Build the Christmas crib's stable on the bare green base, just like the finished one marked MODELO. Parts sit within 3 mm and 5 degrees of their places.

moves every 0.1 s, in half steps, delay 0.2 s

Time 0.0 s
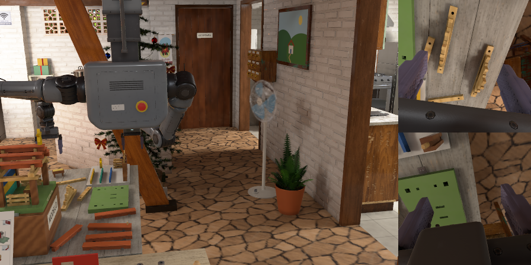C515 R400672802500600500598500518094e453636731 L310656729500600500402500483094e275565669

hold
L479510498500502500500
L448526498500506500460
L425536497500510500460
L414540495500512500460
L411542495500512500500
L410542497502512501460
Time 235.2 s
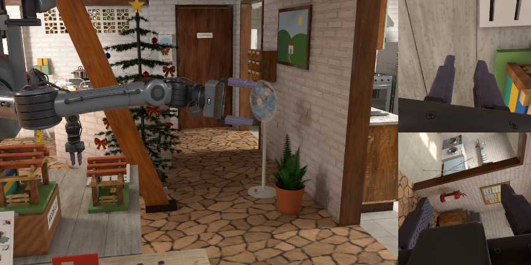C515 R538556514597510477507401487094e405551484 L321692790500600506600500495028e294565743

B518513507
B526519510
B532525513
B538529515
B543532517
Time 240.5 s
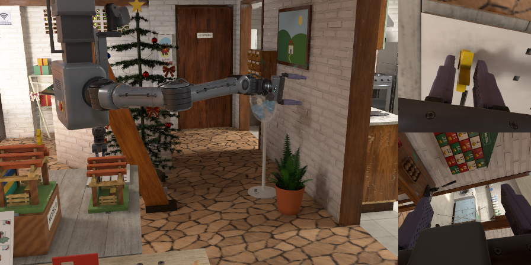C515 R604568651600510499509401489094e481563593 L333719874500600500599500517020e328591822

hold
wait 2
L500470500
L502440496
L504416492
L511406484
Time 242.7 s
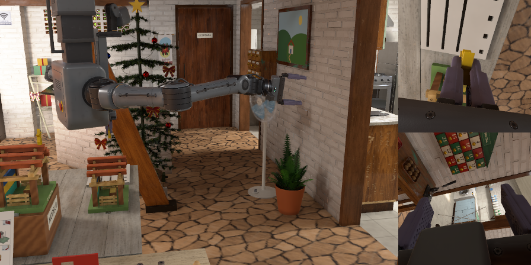C515 R604568651600510499509401489094e481563593 L361656832500600500598500518012e295564809

hold
hold
B500499500
B499493500
B497482500
B496470499
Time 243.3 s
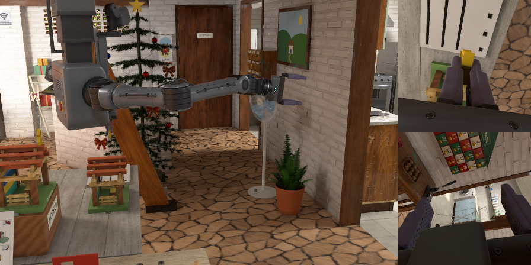C515 R604568651600510499509401489094e481563593 L361655831500600500598500518012e296564809

B495458499
B493449499
B492443499
B492440498
B492439499
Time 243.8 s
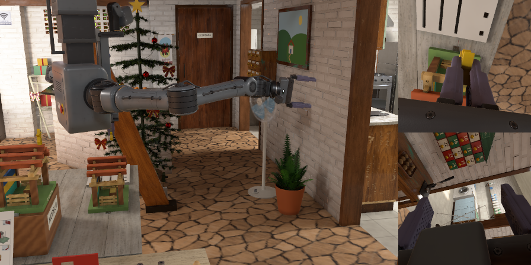C515 R611568633600510498509401489094e488563575 L368655814500600500598500518012e303564792

B492441499
B493446499
B494453499
B495462499
B497473499
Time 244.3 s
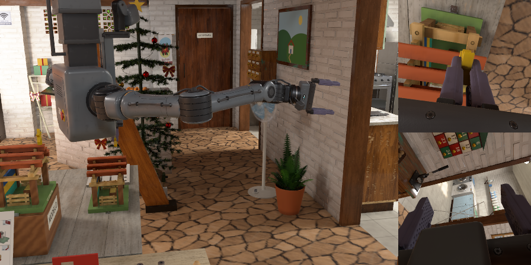C515 R622568601600510498509401489094e499563544 L381656782500600500599500517012e315564761

B498485500
hold
hold
hold
hold
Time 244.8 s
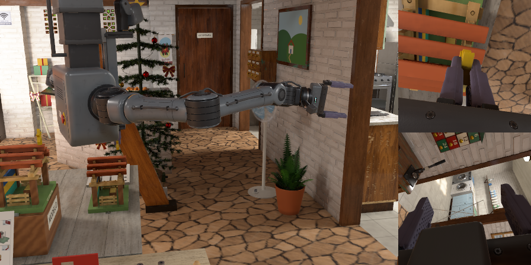C515 R627568588600510498509401489094e503563531 L386656770500600500599500517012e320564749

hold
hold
hold
L519498473
L537496446e518496514
